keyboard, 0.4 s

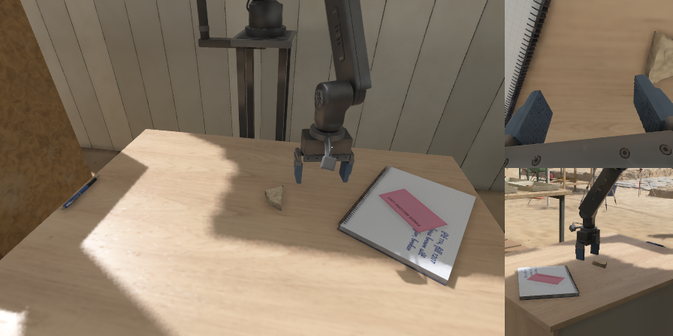R 152 385 528, 1 100 -1, -100 1 -2, 94. Camera 465, -1 57 82, 100 1 0

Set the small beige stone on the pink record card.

> a72 f8 w10 e7
